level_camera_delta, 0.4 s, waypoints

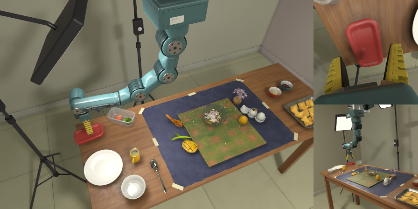R -388 984 719, 0 100 0, 38 0 -92, 92. Base. Camera 1070, 0 75 66, 100 0 0

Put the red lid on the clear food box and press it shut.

R491525497502500495500
